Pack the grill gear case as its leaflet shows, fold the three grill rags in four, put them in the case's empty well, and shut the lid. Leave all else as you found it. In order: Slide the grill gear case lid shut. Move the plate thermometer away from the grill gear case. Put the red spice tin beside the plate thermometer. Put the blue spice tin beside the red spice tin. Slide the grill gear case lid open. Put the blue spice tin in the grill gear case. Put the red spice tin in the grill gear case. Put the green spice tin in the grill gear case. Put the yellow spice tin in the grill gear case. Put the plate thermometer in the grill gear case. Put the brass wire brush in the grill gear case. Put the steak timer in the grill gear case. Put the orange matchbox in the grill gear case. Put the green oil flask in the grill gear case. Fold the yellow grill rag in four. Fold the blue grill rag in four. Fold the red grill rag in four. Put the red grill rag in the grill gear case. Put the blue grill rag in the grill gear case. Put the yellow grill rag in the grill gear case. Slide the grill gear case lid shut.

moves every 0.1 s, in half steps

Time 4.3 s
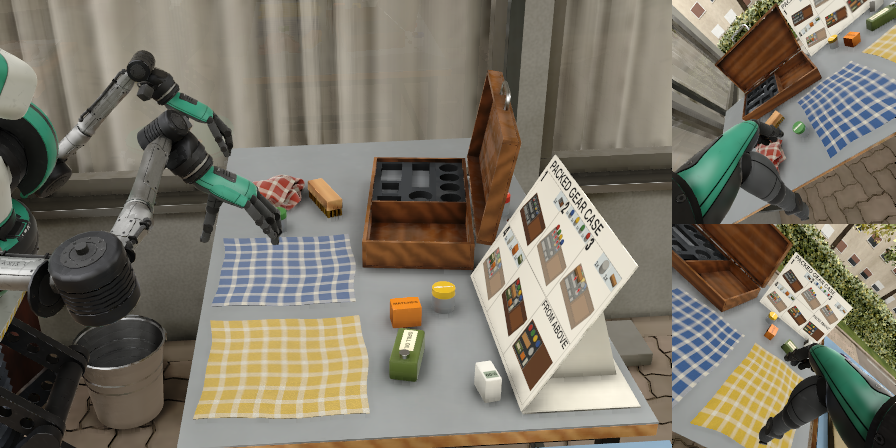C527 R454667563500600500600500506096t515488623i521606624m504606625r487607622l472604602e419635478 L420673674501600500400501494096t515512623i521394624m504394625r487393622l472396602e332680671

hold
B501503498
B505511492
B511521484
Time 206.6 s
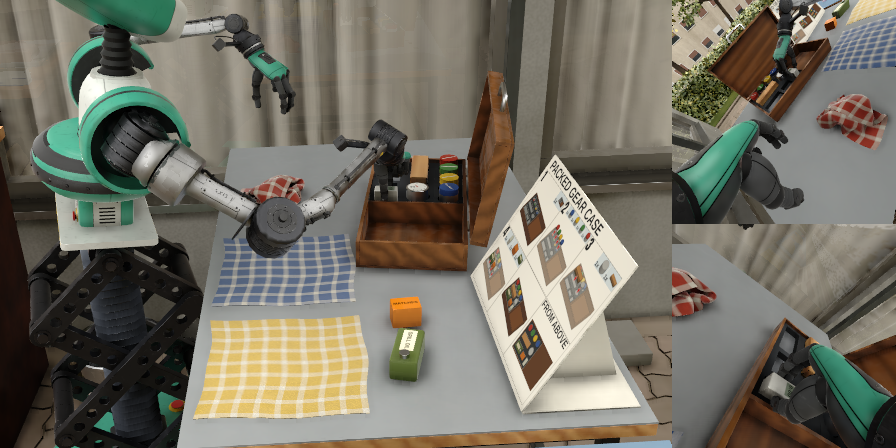C527 R521704681501599512513488598023t515527625i523565625m506565626r490543556l478542551e466679592 L453677760500600500415500552070t515496624i524411626m507411625r490460566l478461559e351638778

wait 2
Rt501511498i499494499m500495499
Rt500501500i500499500m500499500
Rt500499500i500501500m500501500
Rt500499500i500502500m500502500
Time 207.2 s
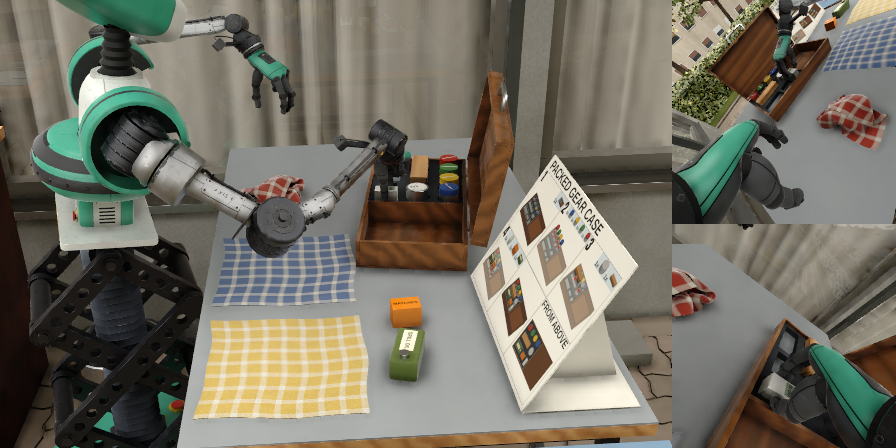C527 R522704682501599512513488598026t515525625i523566626m507566626r490543556l478542551e466678592 L453677760500600500415500552070t515496624i524411626m507411625r490460566l478461559e351638778

Rt500498500i500502500
Rt500497500i500502500m500502500
Rt500495499i500503499m500503499
Rt500494499
Rt500493500i500502500
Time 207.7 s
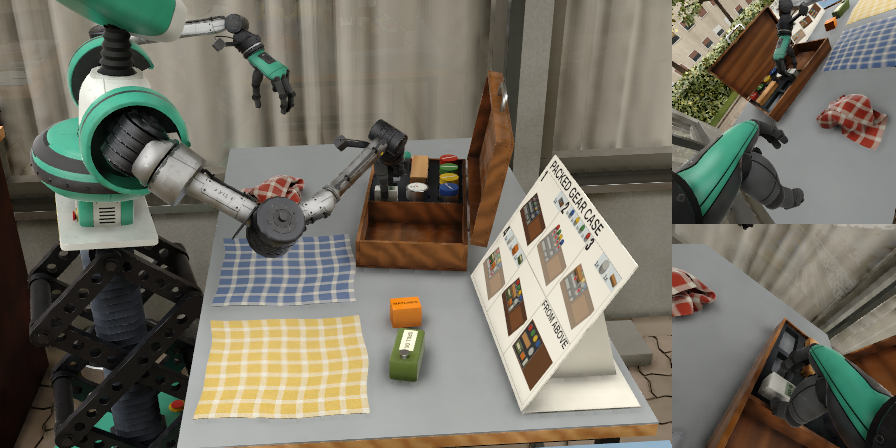C527 R522704682501599512513488598031t515524623i523570625m507570625r490543556l478542551e466678592 L453677761500600500415500552070t515496624i524411626m507411625r490460566l478461559e351638778

hold
Rt500494501
Rt500493501
hold
Rt500493501
Rt500492502
R499494497
R499482497
R499468497t501495500
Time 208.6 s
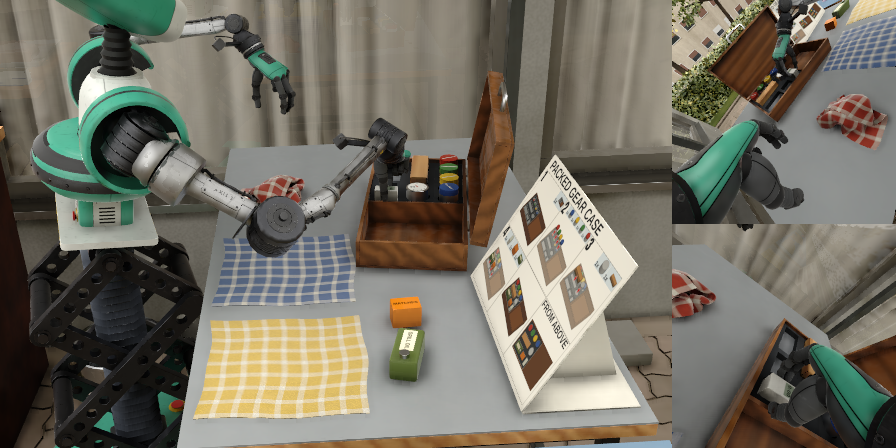C527 R521702681501599512513488598039t515517625i523571626m507570625r490543556l478542551e466678592 L453677760500600500415500552070t515496624i524411626m507411625r490460566l478461559e351638778

R500456500t500504499r500498502l500499501
R500454494t500506499i500501500m500501500r500499504l501498505
R497456484498500499500r500497505l500498504
R498466465498498499500t499500500i500503500m500504500r500499506l501498504
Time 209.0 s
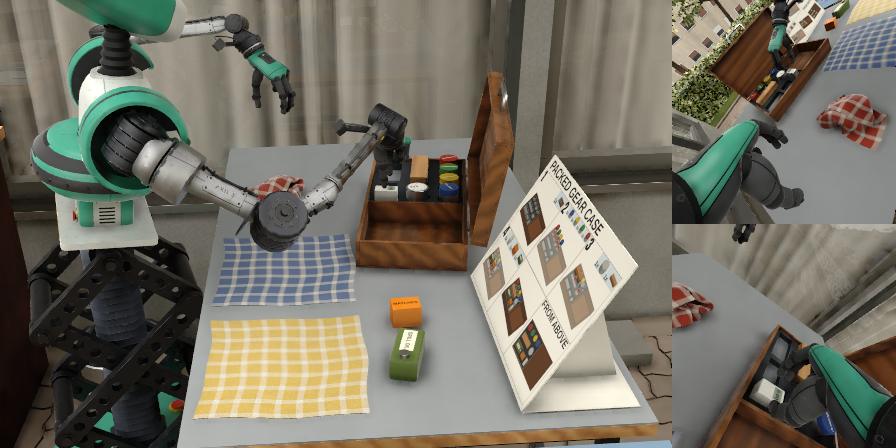C527 R521694680502599512513488598035t515521625i523571626m507571625r490541560l478540554e468675592 L453677761500600500415500552070t515496624i524411626m507411625r490460566l478461559e351638778

R495476443497494501500t500499500l500499505
R495488421496492500500t500496500i500505500m500505500r500500504
R494490406496492500500t500496500i500505500m500504500e486490433
R494494402496492500500r500500502
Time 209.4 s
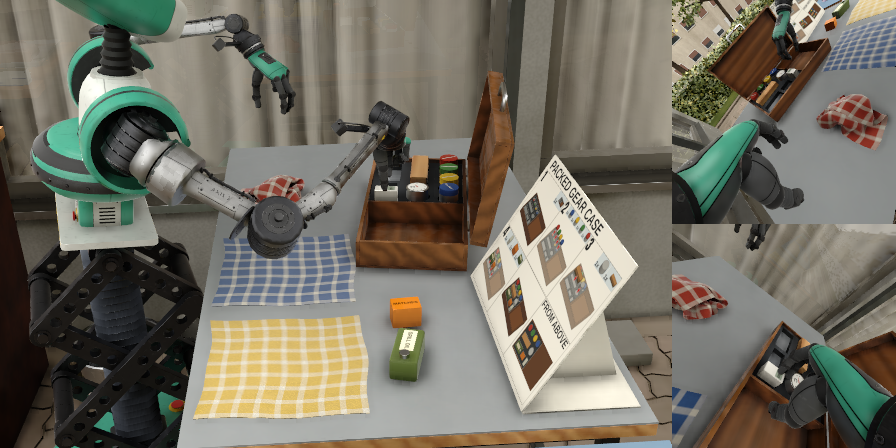C527 R520690666501600510509490599043t515518625i524576626m507576625r490540565l478539559e466674582 L453677760500600500415500552070t515496624i524411626m507411625r490460566l478461559e351638778

R494494406495494502500t500495500i500504500m500504500
R496496413495494502500
R499498416496494500500t500495500i500504500m500504500
R500500419496494500500t500497500
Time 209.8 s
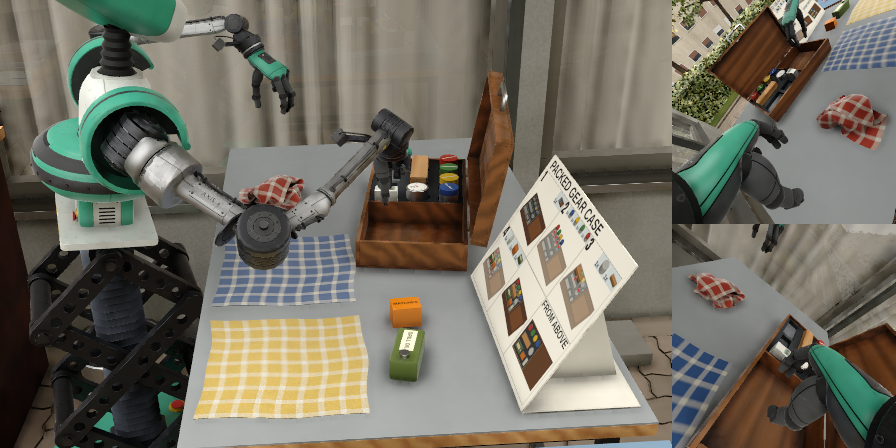C527 R519689647501600507504493600052t515513625i524580626m507580625r490540566l478539559e462672570 L453677760500600500415500552070t515496624i524411626m507411625r490460566l478461559e351638778

R500500419496494500500t500497500i500503500m500503500
R503502418496494500500t500497500i500503500m500503500
R503504418496494500500
R504506419497494501500
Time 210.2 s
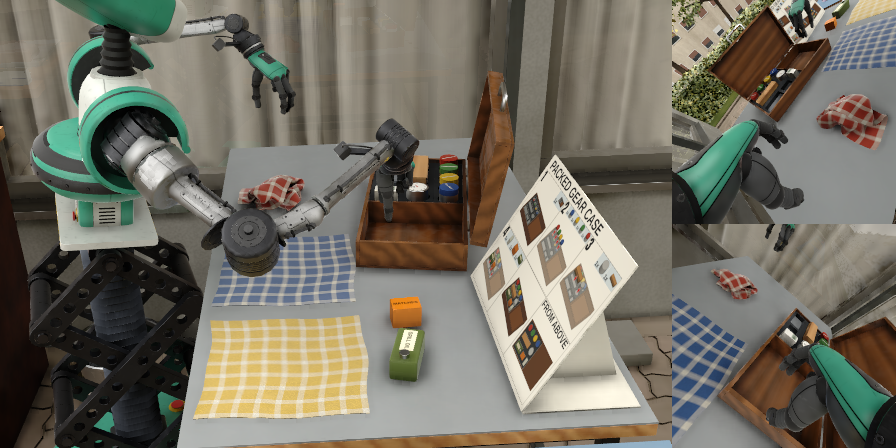C527 R520689630501600504500496600059t515510625i524584626m507584625r490540566l478539559e457669561 L453677760500600500415500552070t515496624i524411626m507411625r490460566l478461559e351638778

R507508417497494501500
R508508414497496501500
R509510407496496500500
R511512402496496500500
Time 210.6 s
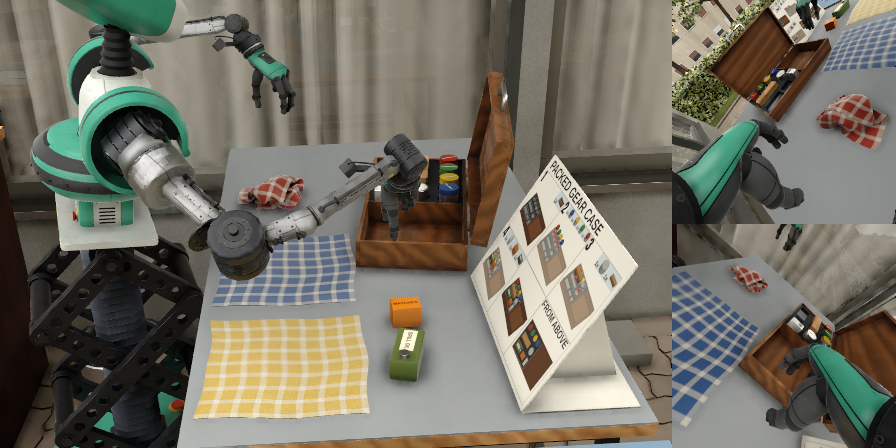C527 R521691612500600503497497600060t515509625i524584626m507584625r490540566l478539559e453667555 L453677760500600500415500552070t515496624i524411626m507411625r490460566l478461559e351638778

R510512397496494500500
R510512397497494501500
R509512399498494499500e489478479
R509514407496496499500
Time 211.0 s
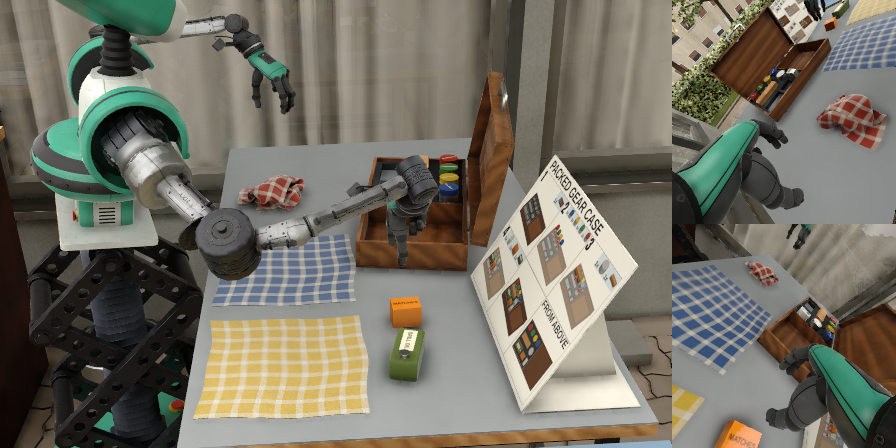C527 R523694591500600502493498600060t515509625i524584626m507584625r490540566l478539559e450663550 L453677760500600500415500552070t515496624i524411626m507411625r490460566l478461559e351639778

R508514420496496500500
R507518441497496501500
R506528462
R501534479
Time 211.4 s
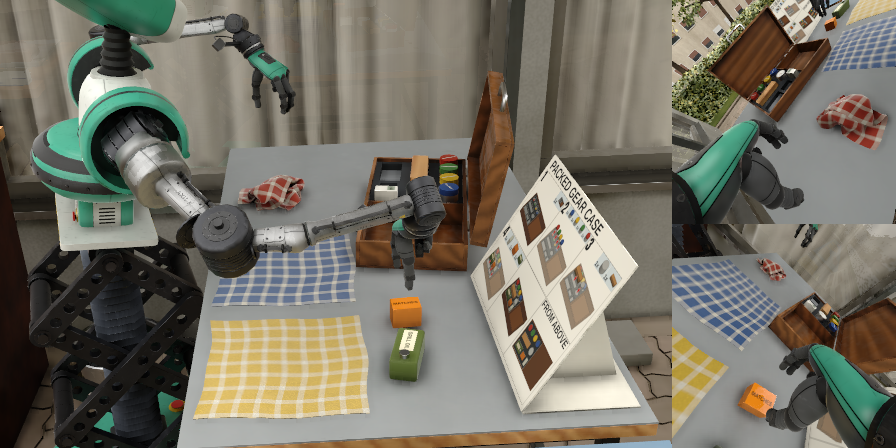C527 R525697578500600501490499600060t515509625i524584626m507584625r490540566l478539559e450662549 L453677760500600500415500552070t515496624i524411626m507411625r490460566l478461559e351639778

R499534491
R501524498498500499500
hold
R499502502
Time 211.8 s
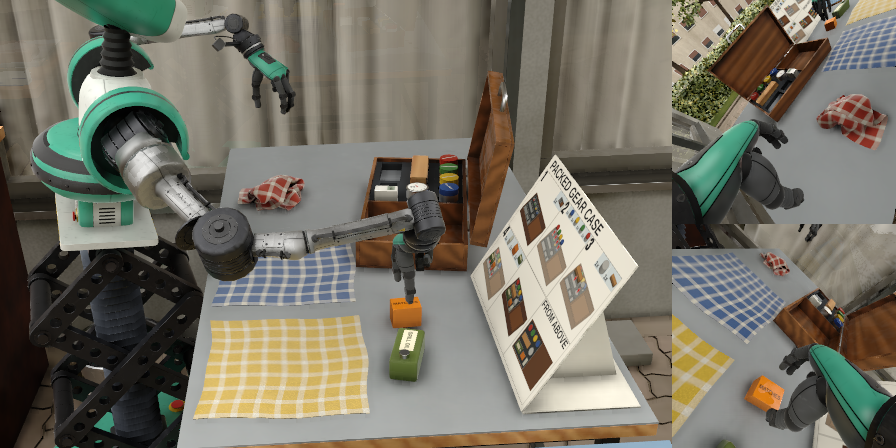C527 R525703577500600500490500600060t515509625i524584626m507584625r490540566l478539559e449663549 L453677760500600500415500552070t515496624i524411626m507411625r490460566l478461559e351639778

hold
hold
R499510497t500502500m500499500
R499524497t501507500i500498500m500497500r500500499l501500499
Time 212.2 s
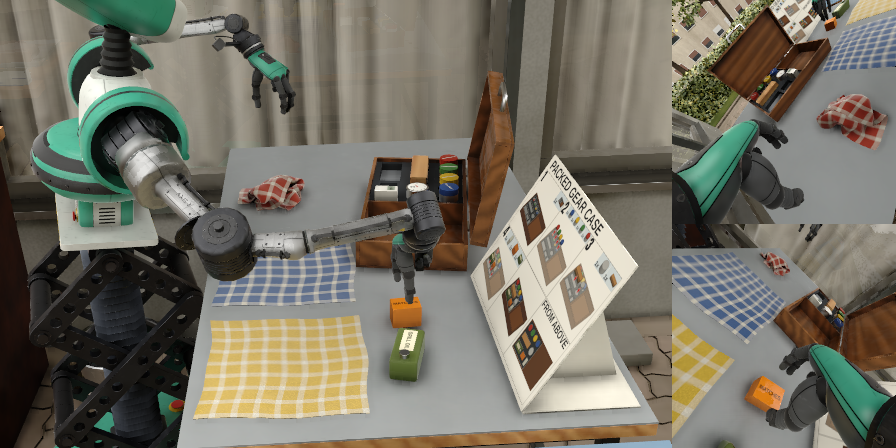C527 R524703577500600499490501600060t515509625i524584626m507584625r490540566l478539559e449663549 L453677760500600500415500552070t515496624i524411626m507411625r490460566l478461559e351639778

R499536497t500501500i500501500m499500500r499500500l501500500
R499540497502498501500t500505500i500498500m500497500r500500499
R499536497t500500499r500500501l500500501
R499526497t500504500i500499500
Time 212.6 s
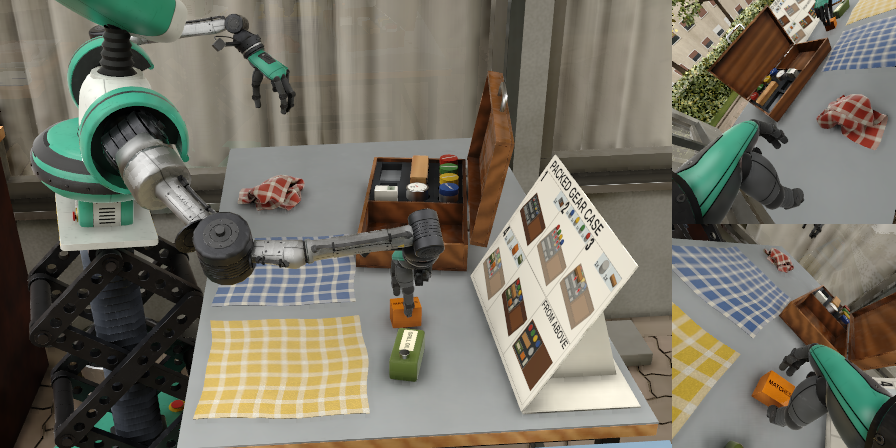C527 R524711576500600500489500599053t515514624i524583626m507581625r490540565l479539559e449666550 L453677760500600500415500552070t515496624i524411626m507411625r490460566l478461559e351639778

Rt501510499i500495500m500495499r500500498l500501498
R498504499t500499500i500498500m499500500r499500500l500501500
R500500500m500501500r500500501l500500501
Rr500500501l500500501
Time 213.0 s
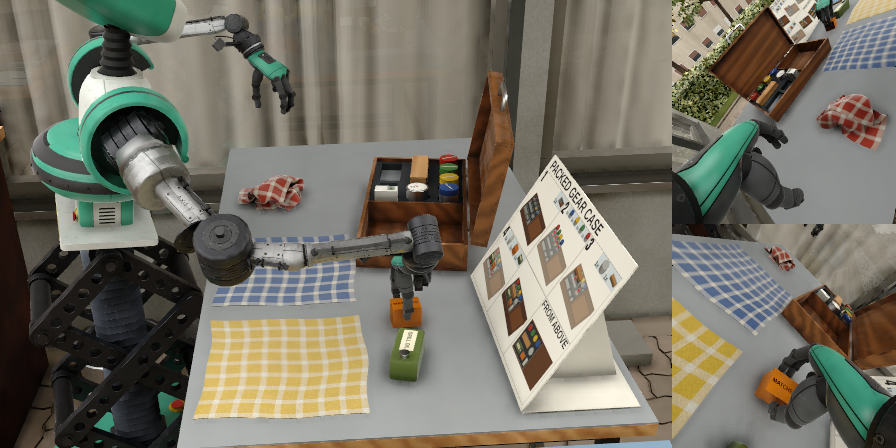C527 R524713576500600500489500599048t515516624i524580626m506579625r490540566l479540559e448666550 L453677760500600500415500552070t515496624i524411626m507411625r490460566l478461559e351639778

Rt500502500i500497499m500497500
Rt500505500i500495500m500495500
Ri500495500m500495500
Rt500504500i500495500m500495500
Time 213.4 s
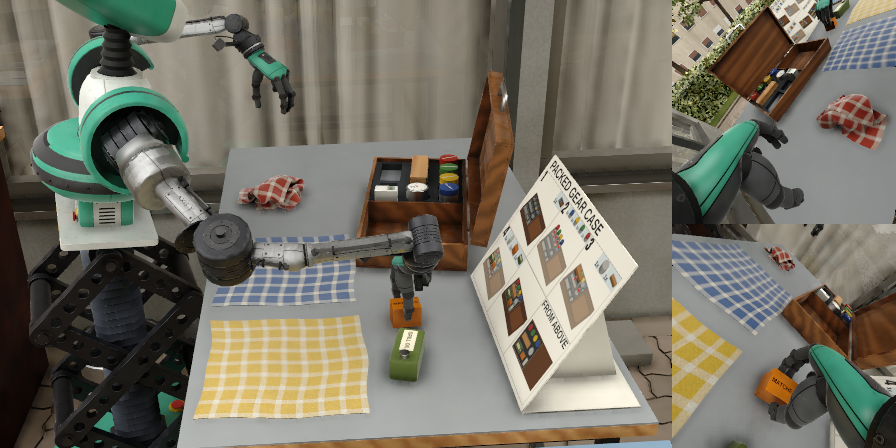C527 R524713576500600500489500599043t515518624i524576626m506576625r490540566l478540559e449666550 L453677760500600500415500552070t515496624i524411626m507411625r490460566l478461559e351639778

Rt500504500i500495500m500495500
Ri500495500m500495500
Rt500503500i500495500m500495500
Rt500501500i500499500m500499500
